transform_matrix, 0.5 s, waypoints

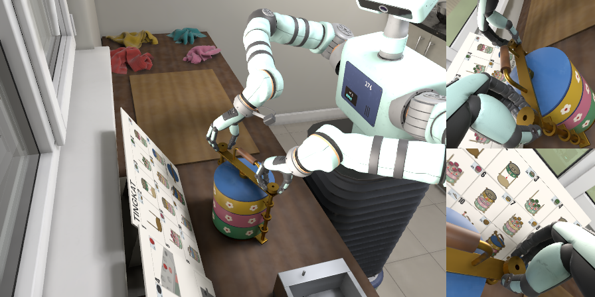R 553 71 213, 0 0 -100, 99 -10 0, 21, tips 13 22 104, 18 55 105, 3 55 105. L 477 245 212, 0 0 -100, -64 76 0, 21, tips 15 -21 105, 18 -55 106, 3 -53 105. Base. Camera 777 778 796, -24 -75 -62, -96 26 5
right matrix: 0.104 0.995 0.002 0.553 0.995 -0.104 -0.001 0.071 -0.001 0.003 -1.000 0.213; gripper: 0.021; thumb: 0.013 0.022 0.104; index: 0.018 0.055 0.105; middle: 0.003 0.055 0.105
left matrix: -0.765 -0.644 0.001 0.477 -0.644 0.765 -0.004 0.245 0.002 -0.003 -1.000 0.212; gripper: 0.021; thumb: 0.015 -0.021 0.105; index: 0.018 -0.055 0.106; middle: 0.003 -0.053 0.105
base: 0.000 0.000 0.000

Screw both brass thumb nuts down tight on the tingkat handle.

right matrix: 0.041 0.999 -0.006 0.552 0.999 -0.041 0.001 0.072 0.001 -0.006 -1.000 0.214; gripper: 0.028; thumb: 0.013 0.018 0.105; index: 0.017 0.059 0.106; middle: 0.002 0.059 0.105
left matrix: -0.722 -0.692 -0.003 0.475 -0.692 0.722 0.000 0.246 0.002 0.002 -1.000 0.213; gripper: 0.027; thumb: 0.015 -0.018 0.104; index: 0.018 -0.059 0.106; middle: 0.003 -0.057 0.105
